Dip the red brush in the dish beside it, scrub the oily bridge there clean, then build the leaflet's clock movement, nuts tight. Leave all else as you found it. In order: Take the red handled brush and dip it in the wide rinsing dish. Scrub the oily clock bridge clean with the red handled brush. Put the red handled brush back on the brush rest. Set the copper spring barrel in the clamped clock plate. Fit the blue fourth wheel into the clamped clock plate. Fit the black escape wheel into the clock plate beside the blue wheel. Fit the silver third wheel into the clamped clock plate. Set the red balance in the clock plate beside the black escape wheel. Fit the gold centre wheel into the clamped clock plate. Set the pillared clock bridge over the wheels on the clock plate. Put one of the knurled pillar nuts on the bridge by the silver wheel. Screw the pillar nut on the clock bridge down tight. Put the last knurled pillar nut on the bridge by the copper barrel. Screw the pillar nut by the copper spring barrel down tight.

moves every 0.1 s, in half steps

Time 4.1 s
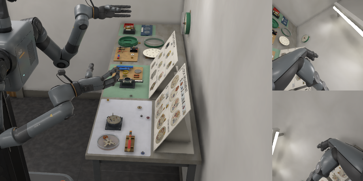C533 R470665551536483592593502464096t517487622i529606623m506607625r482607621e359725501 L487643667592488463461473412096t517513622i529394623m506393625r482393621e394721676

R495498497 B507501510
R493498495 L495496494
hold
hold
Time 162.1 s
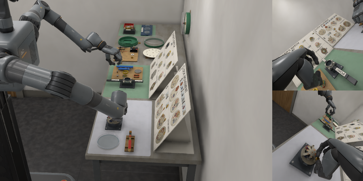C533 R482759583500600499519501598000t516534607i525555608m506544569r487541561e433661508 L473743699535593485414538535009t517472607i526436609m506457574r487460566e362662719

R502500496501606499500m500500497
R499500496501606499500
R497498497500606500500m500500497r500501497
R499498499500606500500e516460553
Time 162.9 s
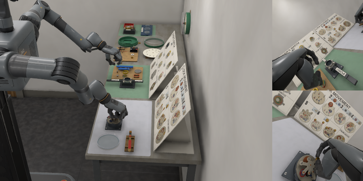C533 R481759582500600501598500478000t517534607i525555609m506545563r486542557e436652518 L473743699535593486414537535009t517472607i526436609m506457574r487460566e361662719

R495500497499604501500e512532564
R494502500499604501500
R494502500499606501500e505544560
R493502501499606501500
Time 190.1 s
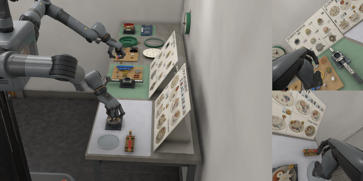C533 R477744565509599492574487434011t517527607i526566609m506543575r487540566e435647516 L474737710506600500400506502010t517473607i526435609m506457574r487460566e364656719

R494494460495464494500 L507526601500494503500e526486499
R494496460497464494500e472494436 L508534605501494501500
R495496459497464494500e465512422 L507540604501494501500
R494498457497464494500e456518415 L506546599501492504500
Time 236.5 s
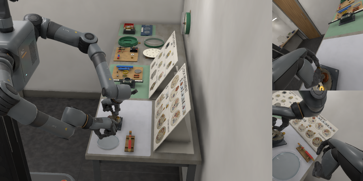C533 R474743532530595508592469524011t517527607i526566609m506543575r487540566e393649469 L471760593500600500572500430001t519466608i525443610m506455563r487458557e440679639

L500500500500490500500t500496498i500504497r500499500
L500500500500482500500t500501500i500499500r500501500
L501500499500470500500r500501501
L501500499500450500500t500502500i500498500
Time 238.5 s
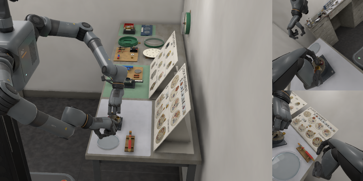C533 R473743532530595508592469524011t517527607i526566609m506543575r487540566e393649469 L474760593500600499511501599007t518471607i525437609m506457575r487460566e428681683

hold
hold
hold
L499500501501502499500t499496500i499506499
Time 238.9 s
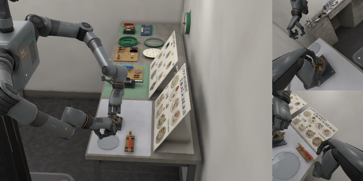C533 R474743532530595508592469524011t517527607i526566609m506543575r487540566e393649469 L474760593500600499512501599007t518471607i525437609m506456575r487460566e428681683

L500500500501504499500
L500500500500504500500t500496500
L501500501500506500500i500499500
L500500500500512500500t500498500i500499500
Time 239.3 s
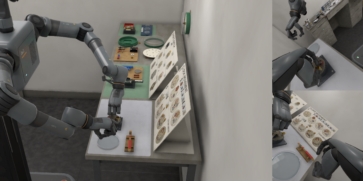C533 R474743532530595508592469524011t517527607i526566609m506543575r487540566e393649469 L474760593500600500516500599001t517466608i525440609m506456575r487460566e429681682

L500500500500524500500t500497500
L499500499500546500500t501498498i500504498m500500499e520502463
L499500496500568500500t501491495i499511494m500500497r500500498
L499498496500578500500t503486492i499516491r500500497
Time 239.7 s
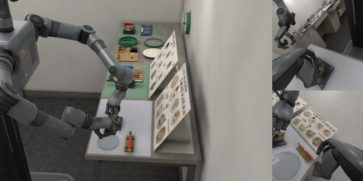C533 R474743532530595508592469524011t517527607i526566609m506543575r487540566e393649469 L474760593500600500553500585000t518465606i525441609m506456573r487459565e432682675

L497498497501580501500t503484491i499517489m500500497
L497500497501580501500t502481490i498519487m500500497r500500497
L496500498500580500500t502480488i499520486m500500497r500500497e523492421
L494500500500580500500t501479488i498521485m500500497
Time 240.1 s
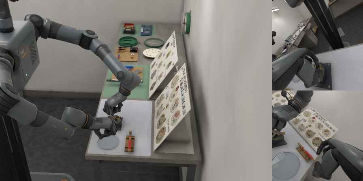C533 R474743532530595508592469524011t517527607i526566609m506543575r487540566e393649469 L473760592500600499592500540000t519465607i525442609m506456570r487459562e438683658

L496500501501582499500m500500497r500500497
L496500501501582499500m500500497
L496500501501580499500e505490442
L497500503500580500500m500500497r500499498
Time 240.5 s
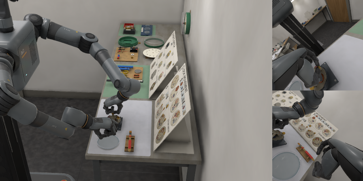C533 R474743532530595508592469524011t517527607i526566609m506543575r487540566e393649469 L472760592500600500598500481000t519465607i525442609m506456566r487459559e439681644

L496500504500580500500
L496502504500580500500
L496502504500574500500t501478487m500499499r500499499e505484488
L497502503501546499500
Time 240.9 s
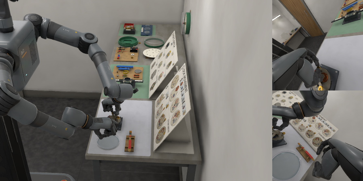C533 R474743532530595508592469524011t517527607i526566609m506543575r487540566e393649469 L472759593500600499574500432000t520465608i525442609m506456564r487458557e440679639

L497502503501518499500
L499502501500504500500
hold
hold
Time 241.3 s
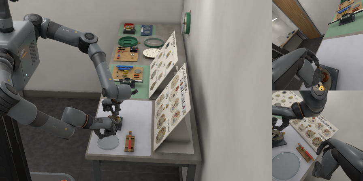C533 R474743532530595508592469524011t517527607i526566609m506543575r487540566e393649469 L472759593500600500571500430000t520465608i525442609m506455564r487458557e440678639

Lt500483491i499516490
Lt500494497i500506497
Lt500501500i500499500
hold
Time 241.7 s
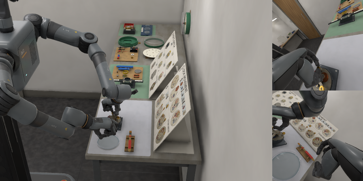C533 R474743532530595508592469524011t517527607i526566609m506543575r487540566e393649469 L472759593500600500571500430001t520466608i525442609m506455564r486458557e440678639

Lt500502500i500497500
Lt500503500i500497500
Lt500507501i501494500m500500502r500501501
Lt498508502i500494500m500501505r500501505
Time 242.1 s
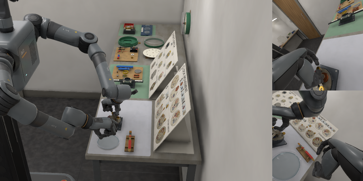C533 R474743532530595508592469524011t517527607i526566609m506543575r487540566e393649469 L471760593500600500571500430008t520471608i525437609m506455565r487458558e440678639

Lt498504500m500500506r500501505
Lm500500506r500501506
Lt499499499m500500506r500501505
hold
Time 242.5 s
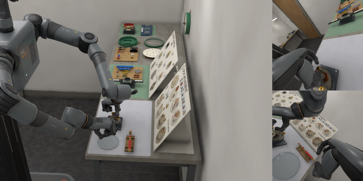C533 R474743532530595508592469524011t517527607i526566609m506543575r487540566e393649469 L471760593500600500571500430011t518473608i526434609m506456573r487460565e440678639

L500498500m500500503r500500502
L500486500r500500501
L499472501e507478510
L499464501e511464506
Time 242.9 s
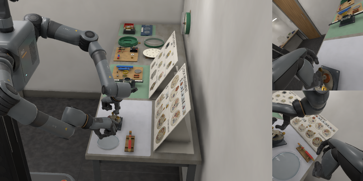C533 R474743532530595508592469524011t517527607i526566609m506543575r487540566e393649469 L471756593500600500571500430011t518473608i526434609m506456575r487460566e441676640

L500464500e508468506
L499476499
hold
hold
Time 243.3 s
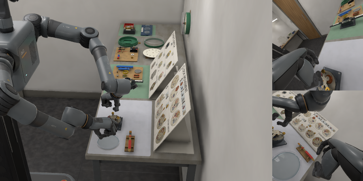C533 R474743532530595508592469524011t517527607i526566609m506543575r487540566e393650469 L471752593500600500571500430011t518473608i526434609m506456575r487460566e442672641

hold
hold
L500510500500484500500i500501500
L501522499500468500500t500496498i500505498m500500499r500500499
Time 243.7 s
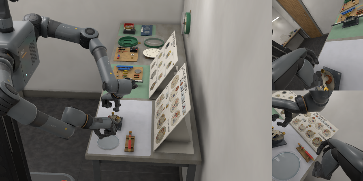C533 R473743532530595508592469524011t517527607i526566609m506543575r487540566e393650469 L471753593500600500577500436011t518473608i526435609m506456575r487460566e442673641

L501528499500464500500t500498500i500502500m500501500r500500501
L501528499500464500500t500497499i500503499r500499500
L501524499500464500500t501492497i500507497m500500497r500500498
L501518499500462500500t500501500i500501500m500499500r500501500
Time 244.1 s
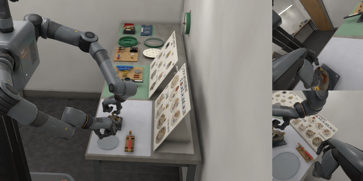C533 R474743532530595508592469524011t517527607i526566609m506543575r487540566e393650469 L472759592500600500591500459001t518467606i525441607m506456573r487459565e441677640

L501510499499450499500t500497499i500504499m500500499r500500499e499504517
L503504500499436499500t499504502i500496502m500500502r500500502e501500531
L504500502499430499500
L503500500499430501500r500500501
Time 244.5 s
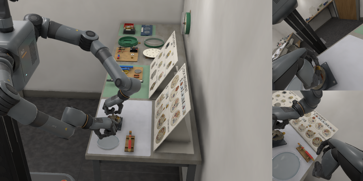C533 R474743532530595508592469524011t517527607i526566609m506543575r487540566e393649469 L472760592500600500600500506006t517470607i525438608m506456575r487460567e440678646

L503500500499432501500
L503500500500432500500e495498558
L501500501499430499500
L501498501499430499500
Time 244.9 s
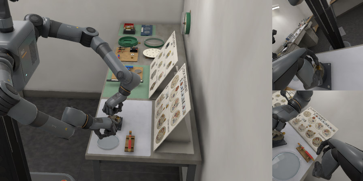C533 R474743532530595508592469524011t517527607i526566609m506543575r487540566e393649469 L473760592500600500583499555007t517470607i525437609m506456575r487460567e439679659

L503500503499430501500
L503500503499434501500e484494560
L500500503500460500500
hold
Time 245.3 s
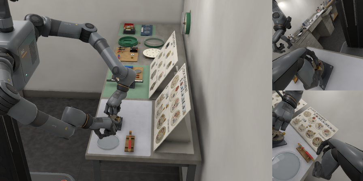C533 R474743532530595508592469524011t517527607i526566609m506543575r487540566e393649469 L474760593500600500557500582007t517470607i525437609m506456575r487460567e436678670

hold
hold
hold
hold
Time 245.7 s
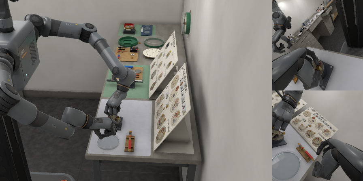C533 R474743532530595508592469524011t517527607i526566609m506543575r487540566e393649469 L474760593500600500557500582007t517470607i525437609m506456575r487460567e436678671

L500500500t500494500i499504500
L500500500500504500500
Li499505500
L500500500500506500500i500499500
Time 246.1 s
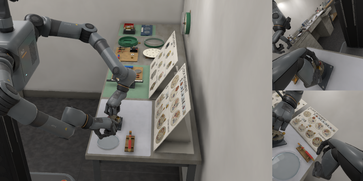C533 R474743532530595508592469524011t517527607i526566609m506543575r487540566e393649469 L474760592500600500559500581000t517465608i525441609m506456575r487460567e436678670

L500500500500512500500t501499498i500503498
L499500499500522500500t502490494i499511493m500500497r500500497
L499500499500544500500t502488493i499514492
L499500499500562500500t501490495i499511494m500500497r500500497
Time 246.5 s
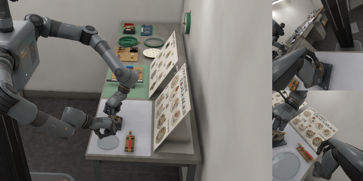C533 R474743532530595508592469524011t517527607i526566609m506543575r487540566e393649469 L473760592500600500577500564000t518465607i525441608m506456572r487460564e437679665

L497500500500570500500t501488494i499513493m500500497r500500497e516500431
L497500500500572500500t501487494i499514493m500500497r500500497
L496500501500572500500i499514492m500500497r500500497
L496500501500572500500t501486493i499515491m500500497r500499498
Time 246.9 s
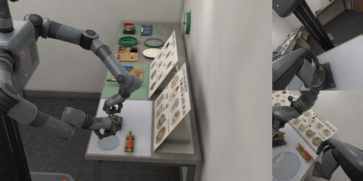C533 R474743532530595508592469524011t517527607i526566609m506543575r487540566e393649469 L472759592500600499599500515000t519465607i525442609m506456569r487460561e440679651

L497502503501572499500e504492445
L497502503501572499500t501484492i499516490m500500498r500499499
L497502503501572499500
L497502503500570500500t501483491r500499498
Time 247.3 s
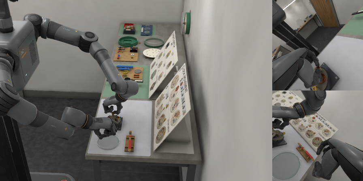C533 R473743532530595508592469524011t517527607i526566609m506543575r487540566e393649469 L472759592500600500592500462000t519465607i525442609m506456566r487458559e440678641

L497504503501572501500t501482490i499517489m500499499e500490476
L498504504501568501500
L497504503500542500500t501481489i499517488
hold
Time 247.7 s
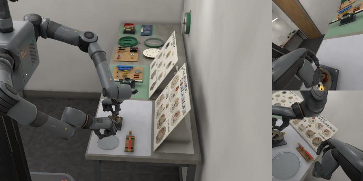C533 R473743532530595508592469524011t517527607i526566609m506543575r487540566e393650469 L471759593500600500571500430000t520466607i525442609m506455565r487458558e441676638

Lt500480489i499518487m500500499
L499504501500500500500
Lt500484491i499515490r500500499
Lt500494497i500506497r500500499
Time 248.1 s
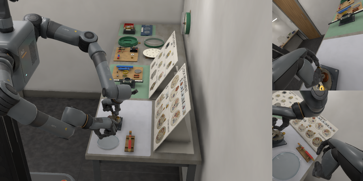C533 R474743532530595508592469524011t517527607i526566609m506543575r487540566e393650469 L471759593500600500571500430000t520466607i525442609m506455565r487458557e441676638

Lt500501500i500499500m500500501r500500501
Lt500502500r500500501
Lt500502500i500497500
L499502501t500503500i500497500
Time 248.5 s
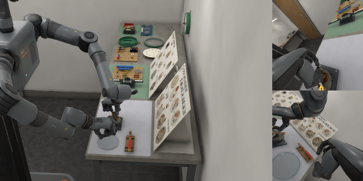C533 R474743532530595508592469524011t517527607i526566609m506543575r487540566e393650469 L471760593500600500571500430003t520468607i525441609m506455565r487458558e441676638

Lt500507501i501494500m500500501r500501501
Lt498508502i500494500m500501505r500501504
Lt498504500m500500506r500501505
Lm500500506r500501506
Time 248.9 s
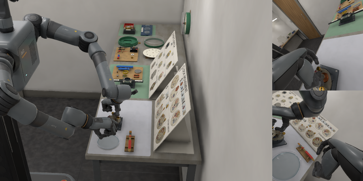C533 R474743532530595508592469524011t517527607i526566609m506543575r487540566e393650469 L471760593500600500571500430012t518474608i526434609m506456571r487459562e441676638

Lt499499499m500500505
Lr500501503
L500498500r500500502
L500486500
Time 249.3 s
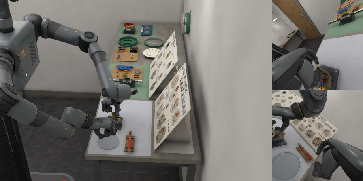C533 R474743532530595508592469524011t517527607i526566609m506543575r487540566e393649469 L471759593500600500571500430012t518473608i526434609m506456575r487460566e441676638

L500472500
L500464500
L499464501
L499476501
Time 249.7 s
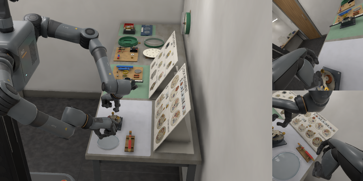C533 R474743532530595508592469524011t517527607i526566609m506543575r487540566e393649469 L471752593500600500571500430012t518473608i526434609m506456575r487460567e442673641

hold
hold
hold
hold
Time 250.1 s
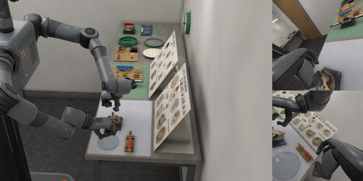C533 R474743532530595508592469524011t517527607i526566609m506543575r487540566e393650469 L471752593500600500571500430012t518473608i526434609m506456575r487460567e442672641

Rt500493500i500506500 L497484505500486500500t500506500i501494500
Rt500488502i501512500 L492470512500470500500t500510501i501489500
Rt500485507i501516507 L490466519500464500500t499515506i501484506e503478540
Rt500488507i501511507 L489468521500464500500t499513508i501487508
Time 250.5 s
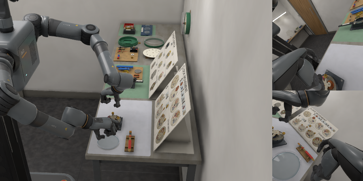C533 R474743532530595508592469524030t517515612i527580613m506543575r487540566e393649469 L470746596500600500584500446030t517485611i527421613m506456575r487460567e442670646

Ri500507506 L487468522500462500500
Rt500496502 L486468523500462500500
L487470525500462500500
L486470526499462501500
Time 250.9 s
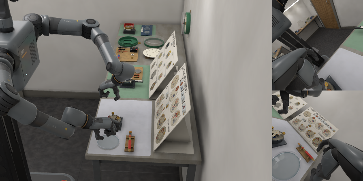C533 R474743532530595508592469524038t517509615i527584617m506543575r487540566e393649469 L467739601501600500596499473039t517491616i527416617m506456575r487460567e442667657

L484472527499462501500
L486474529500462500500e489480553
L484476530500464500500
L483476532499464501500
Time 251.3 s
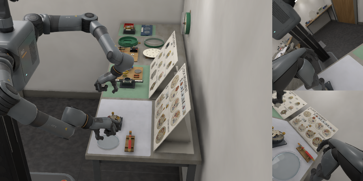C533 R474743532530595508592469524038t517509615i527584617m506543575r487540566e393649469 L464733607501600500600499501039t517491616i527416617m506456575r487460567e439663670

L481482533500466503500
L483490532500472503500
L488496519500484500500
L497498505500494500500
